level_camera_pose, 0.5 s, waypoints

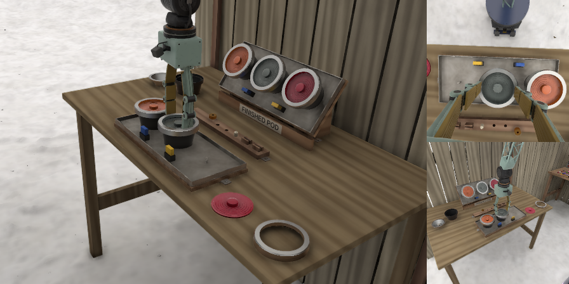R -77 568 1264, 0 100 0, -50 0 86, 100. Base. Camera 679, 2 46 89, 100 -5 0
R481642566500600500450500586100 B500500500

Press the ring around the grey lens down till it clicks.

R481647566500600500450500586100
